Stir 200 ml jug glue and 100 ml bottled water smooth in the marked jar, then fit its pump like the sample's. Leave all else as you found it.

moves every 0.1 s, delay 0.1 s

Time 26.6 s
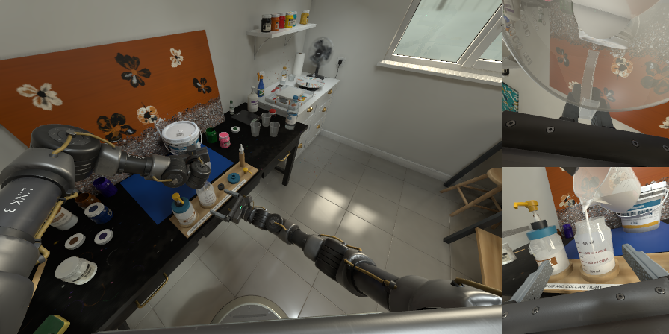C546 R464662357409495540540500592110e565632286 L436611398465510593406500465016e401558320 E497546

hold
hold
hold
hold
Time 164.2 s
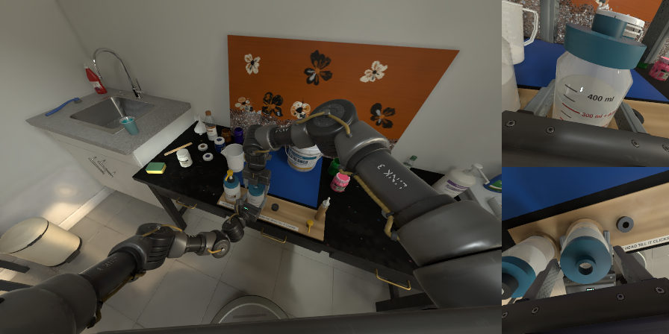C546 R508652365501600501596499471085e549550333 L510669370548514587588500452079e431621294 E497546

R500499501500442500500e502500501
R500500500500442500500e502501500
R500500500500442501500e503499501
R500499500500441501500e503497500
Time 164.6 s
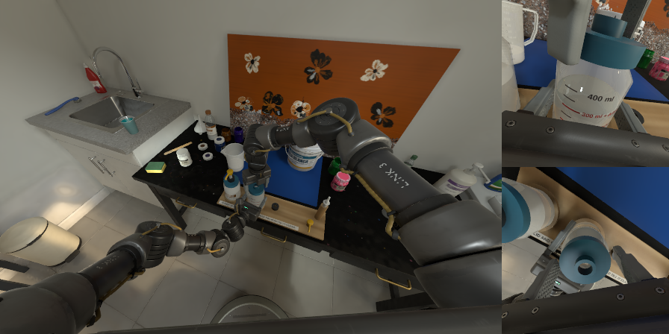C546 R508652365500600501586499550085e550549333 L510668370548514587587500452079e430621295 E497546

R501500499500441500500e501499500
R500500499500444500493e500500501
R500499501500464500500
hold
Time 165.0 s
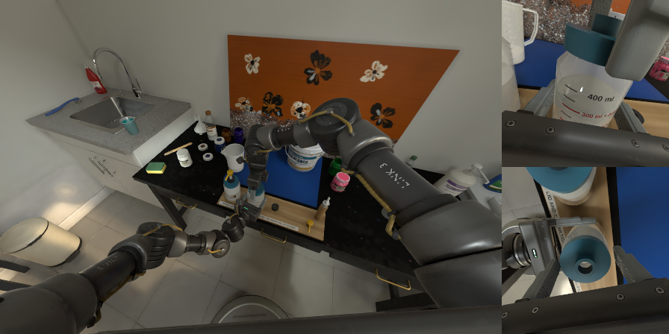C546 R508652365499600500526500596080e550549333 L510669370548514587588500452079e431621295 E497546

R500500500500498500493
hold
R500500500500500500493
hold
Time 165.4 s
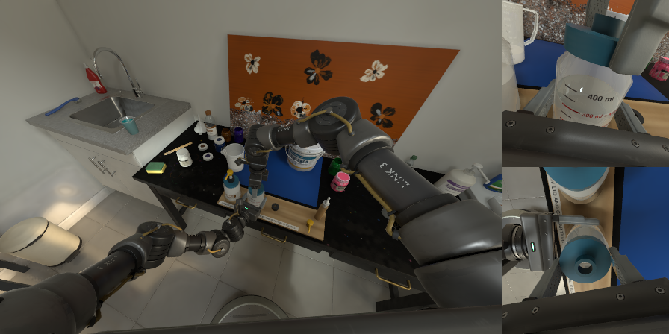C546 R508652365499600500521500598070e550549333 L510669370548514587587500452079e431621295 E497546

R500500500500500500493
R500500500500504500500
R500500500500523500500
R500500500500544500500
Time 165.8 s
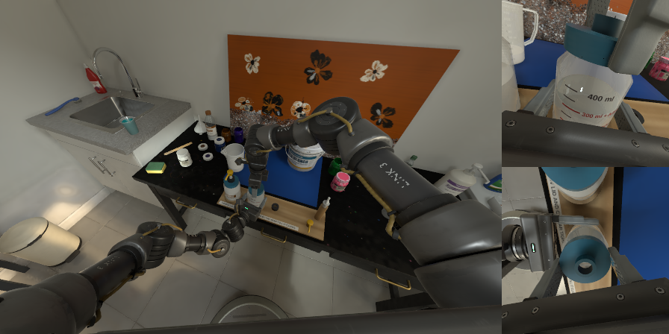C546 R508652365499600500525500597070e550549333 L510669370548514587587500451079e431621295 E497546

R500500500500556500500
R500500500500558500500
R500500500500558500500
R500500500500558500500
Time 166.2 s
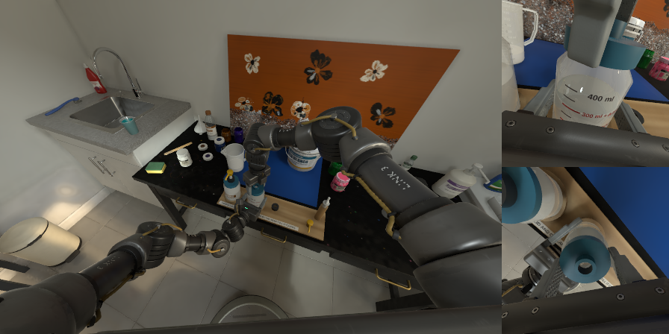C546 R508652365500600501585500553070e552554333 L510669370548514587587500451079e430621295 E497546

R500500500500558500500
R500500500500559500500e499510500
R500500500500559500500e497503500
R500500500500558500500e497500500
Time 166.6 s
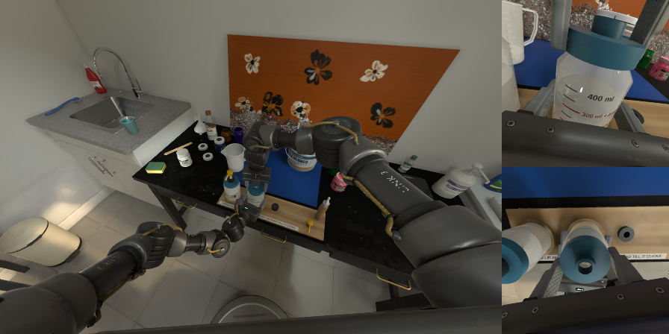C546 R508653365500600501597500475070e554560333 L510669370548514586587500451079e430621295 E497546

R500500500500559499500e496500499
R500500500500558500500e496498501
R500500500500559500500e496499501
R500500500500559500500e498501500
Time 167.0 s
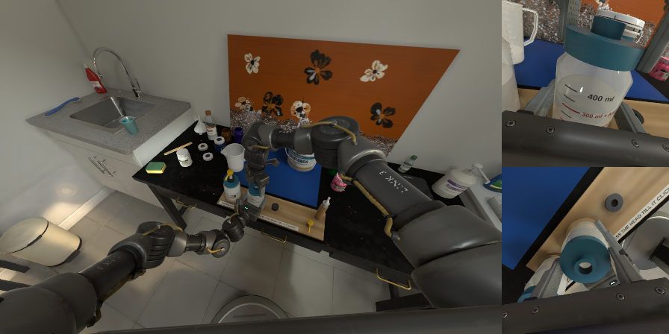C546 R508653365501600500549500413070e553560333 L510669370548514586587500451079e431621295 E497546

R500500500500558500500e497502501
R500500500500558500500e500501499
R500500500500559500500e499500500
R500500500500559500500e500499500
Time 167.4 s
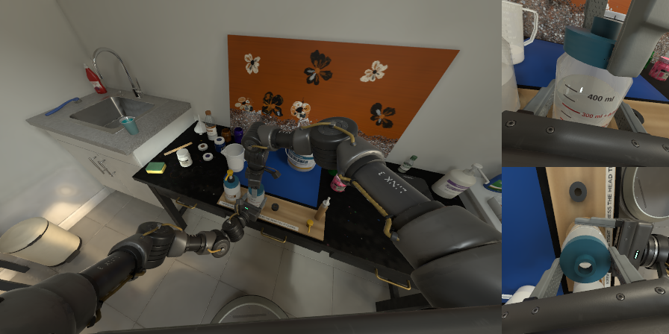C546 R508653365501600500470500405070e552560333 L510669370548514586587500451079e431621295 E497546

R500500500500559500500e502501499
R500500500500554500500e501501500
R500500500500537500500
R500500500500516500500
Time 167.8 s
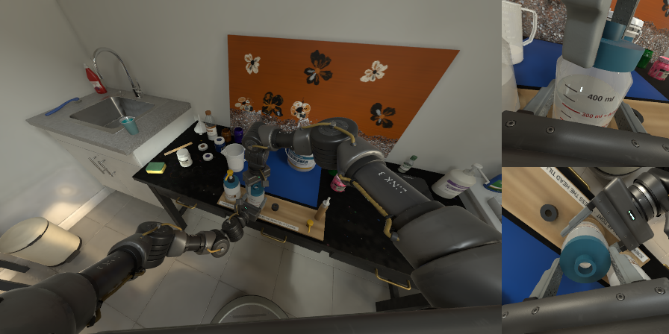C546 R508653365500600499413500451070e552560333 L510669370549514586587500450079e430621295 E497546

hold
hold
R500500501500504500520
hold
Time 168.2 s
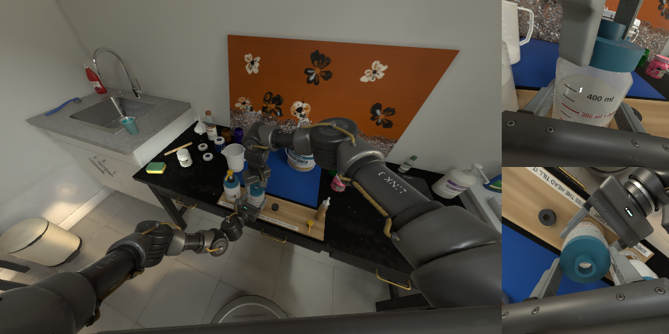C546 R508653365500600499411500455070e552560333 L511669370551514585586500448079e429620295 E497546

L499500500
hold
hold
hold
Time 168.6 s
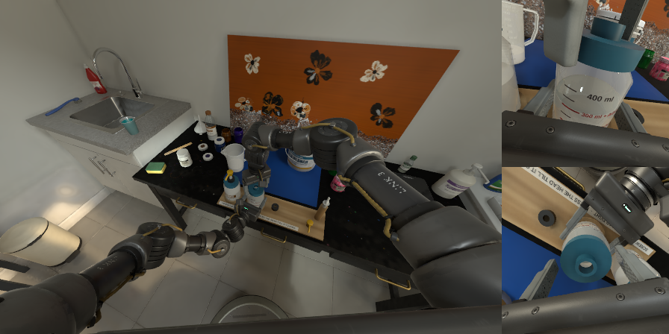C546 R508653366501600499409500458090e552561333 L510669370548514587588500452079e431621295 E497546

R500497500
R500483500e503482501
R502468499500501501493e509471505
R513461496502501501500e526462506
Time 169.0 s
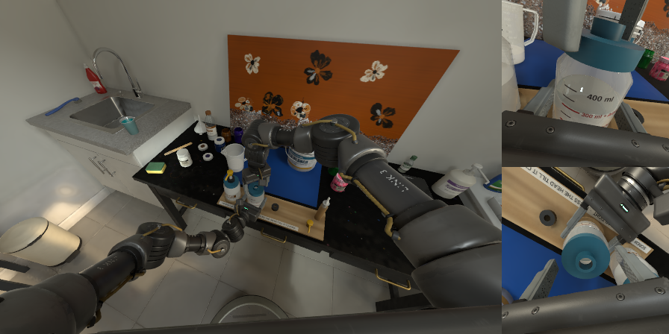C546 R508651365500600499409500458090e552559333 L510670370548514587587500452079e431621294 E497546

R526464491503502501500e542464504
R539472487505502501493e554471501
R547480484505503502500e562480497
R550485483506503502493
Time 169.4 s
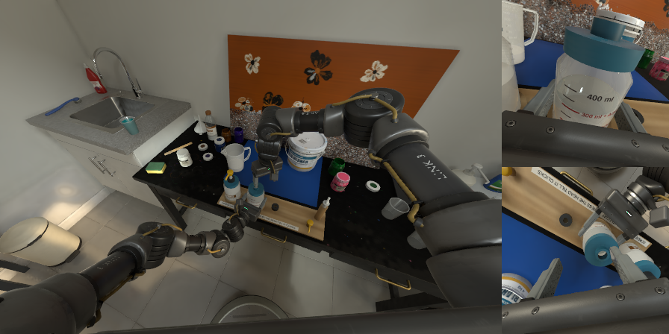C546 R519636362499600505408501460076e567544334 L510669370548514587587500452079e431621295 E497546

R551485483506504502500
R550487483506504502493
R551489483506503502500
R551492483506503502493
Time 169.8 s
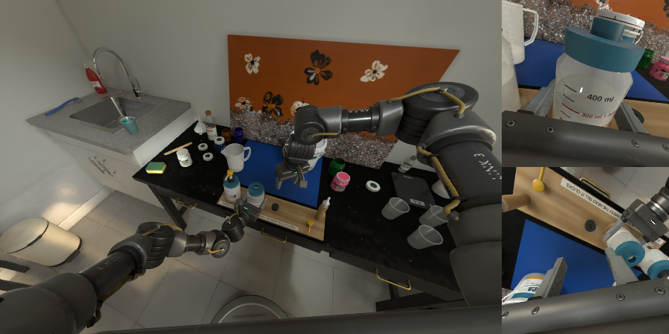C546 R539630355496599514406501465062e593540330 L510669370548514587587500452079e430621295 E497546

R552493483506503502500e557495473
R552496483506503502493e556498469
R552498482506503503500e557502463
R552499482506504503493
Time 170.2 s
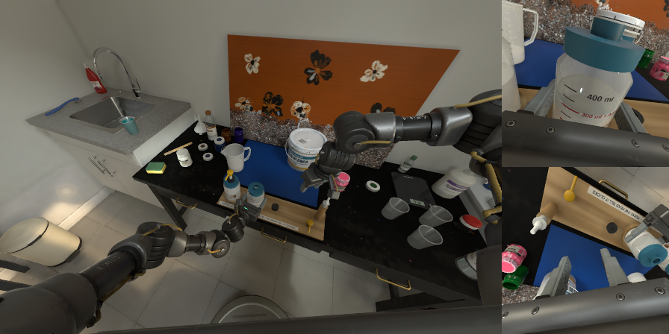C546 R560628348494597523405501469048e616539319 L510670370548514587587500451079e431621295 E497546

R550499483506504503500
R541499486505503502493
R530500489504502501500
R516500494
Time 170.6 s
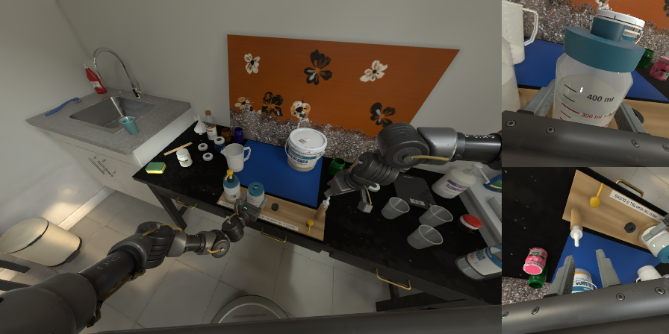C546 R578627342491595531403499474034e637542302 L510669370548514587587500452079e430621295 E497546

hold
hold
R499500501
hold
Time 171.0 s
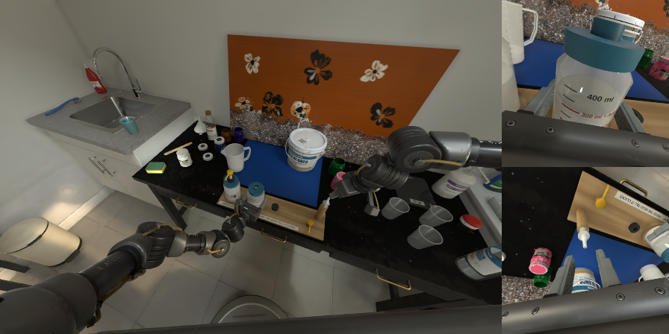C546 R581627341491594532403500474034e641543297 L510669370548514587587500451079e430621295 E497546

R500505501
R500513504
R499523507
R498531510
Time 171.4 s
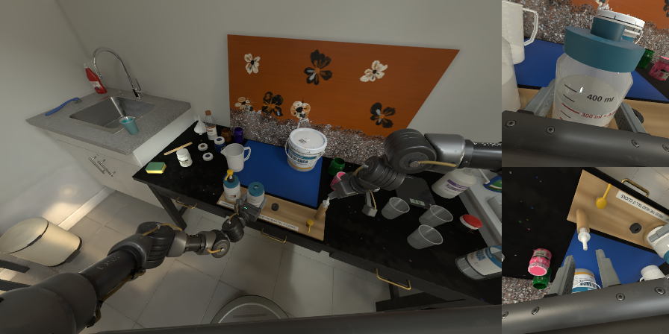C546 R581631342491594532403500474034e641544298 L510669370548514587587500452079e430621295 E497546

R497531510
R497526509
R498518506
R499511503
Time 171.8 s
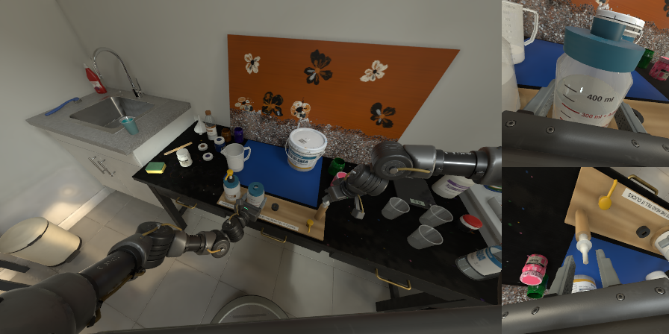C546 R580642346491594532403500474034e638551301 L510669370548514587587500452079e430621295 E497546

R500505502
hold
hold
hold
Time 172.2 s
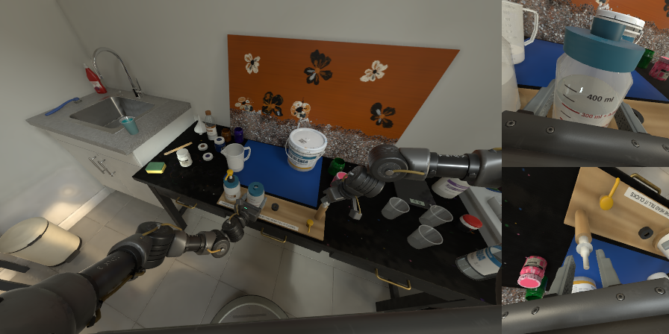C546 R580644347491594532403500474034e638553302 L510669370548514587587500452079e430621295 E497546

R499499500500500500496
hold
hold
R500500499500500500496
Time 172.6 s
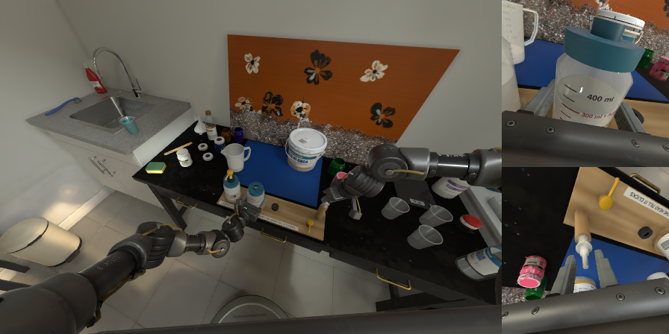C546 R580644347491594532403500474030e638553302 L510669370548514587587500452079e430621295 E497546

hold
R500500500500500500496
R500500500
R500500500500500500496
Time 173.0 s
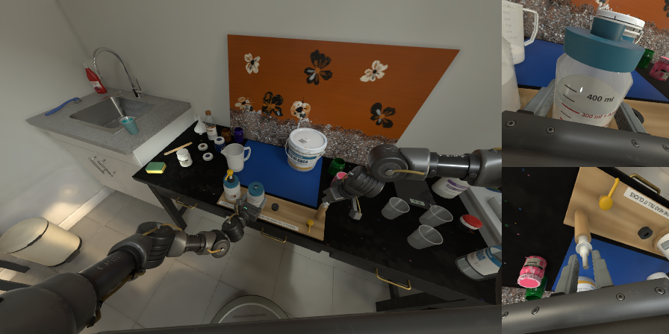C546 R580644347491594532403500474022e638553302 L510669370548514587587500452079e430621295 E497546

hold
R500500500500500500496
hold
R500500500500500500496
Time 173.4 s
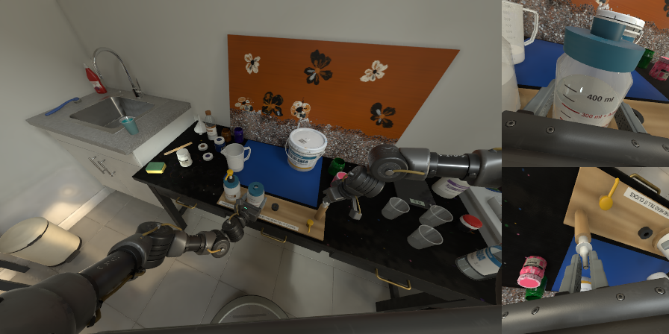C546 R580644346491594532403500474014e638553302 L510669370548514587587500452079e430621295 E497546

hold
R500500500500500500497
hold
hold
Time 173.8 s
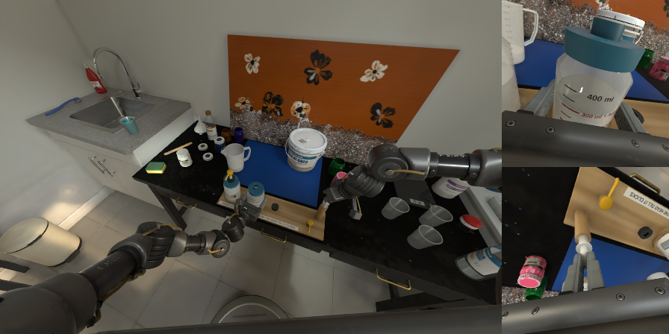C546 R580644347491594532403500474007e638553302 L510669370548514587587500452079e430621295 E497546

R500495500
R500486500
R500473500
R500460499
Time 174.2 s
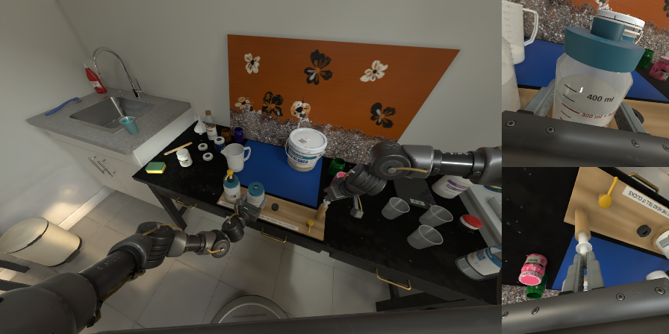C546 R580641346491594532403500474007e638552302 L510669370548514587587500452079e430621295 E497546

R500452500
R500449500e502469495
R500455500e500471496
R500464500
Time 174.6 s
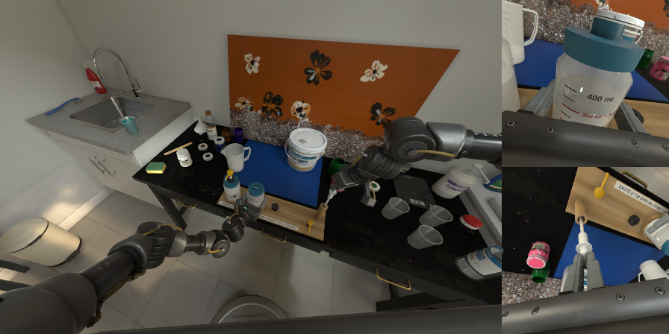C546 R580622346491594532403500474007e639542300 L510669370548514587587500452079e430621295 E497546

R499477500
R500490500
L500500500
R500500500
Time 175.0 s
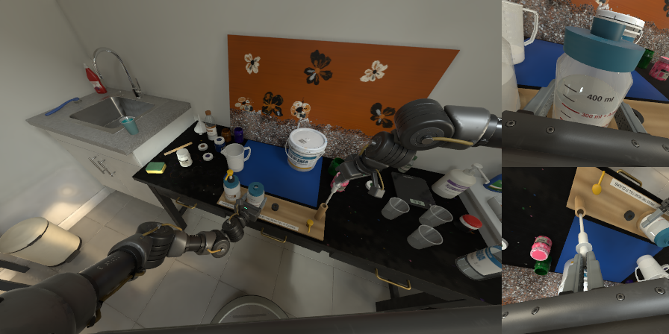C546 R580614346491594532403500474007e639536299 L510669370548514587587500452079e430621295 E497546

hold
R498499501
R489494503500498500500
R478488506500495500500
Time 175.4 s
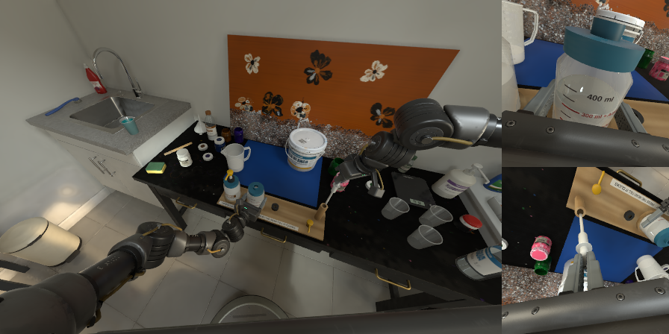C546 R580614347491594532403500474007e639536299 L510669370548514587587500452079e430621295 E497546

R465480509500492500500
R456476512500491500500
R451473513500490500500e466477526
R451475513499489500500e462477525
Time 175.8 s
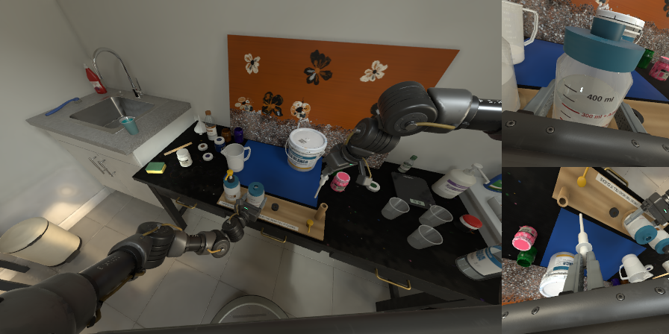C546 R565606351488594531407500464007e631531306 L510669370548514587587500452079e430621295 E497546

R450478513499489500500
R448483514500489500500
R446489515500489500500
R446496514500489500500
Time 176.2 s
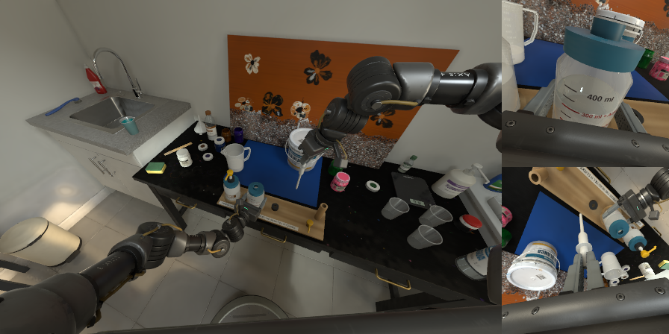C546 R547598355484595528412500452007e615523317 L510669370548514587587500452079e430621295 E497546

R446503514500489500500e454499521
R447508514500490500500e454502519
R447511514500490500500e454505517
R450514514500490500500e455510515
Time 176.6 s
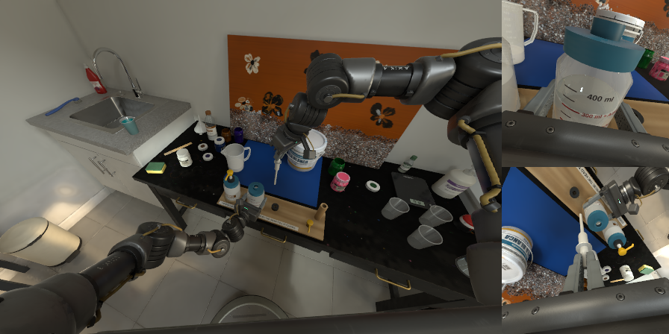C546 R523599362480595524422500438007e596522325 L510669370548514587587500452079e431621295 E497546

R458518511500492500500e462513512
R469519508500494500500e472514509
R484513504e485510505
Re496502501
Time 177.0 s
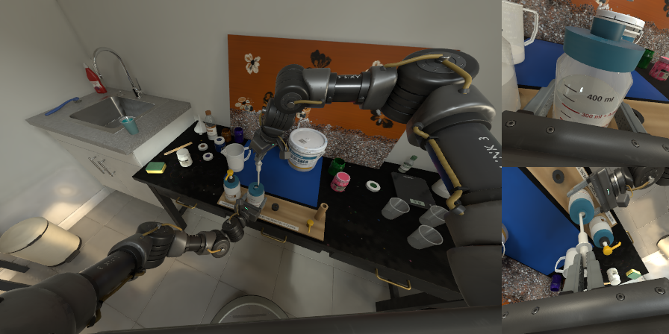C546 R507606366478595521429499430007e580527330 L510669370548514587587500451079e431621295 E497546

R501500500
hold
hold
R499507500
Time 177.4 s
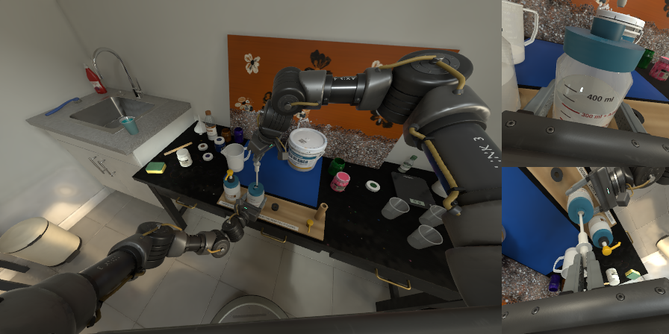C546 R507606366478595522429499430007e578527331 L510669370548514587587500452079e430621295 E497546

R499514500
R500523500
R500528500
R500536499
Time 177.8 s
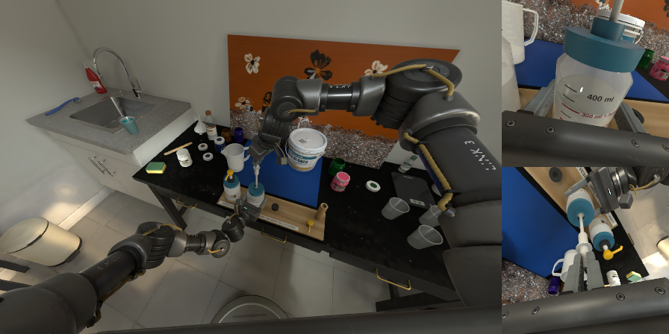C546 R507613366478595522429499430007e578531332 L510669370548514587587500452079e430621295 E497546

R500540500
R500535500
R500527500
R500514499
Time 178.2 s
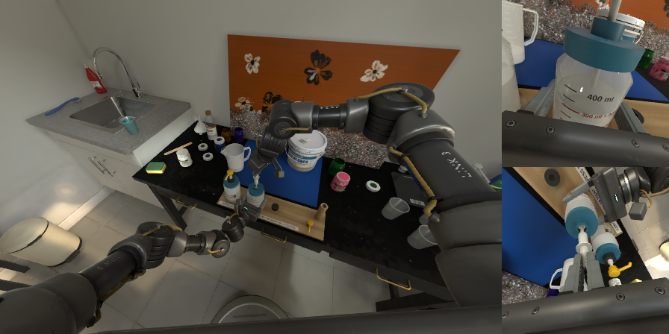C546 R507627366478595521429499430007e577541333 L510669370548514587587500452079e430621295 E497546

hold
hold
hold
hold
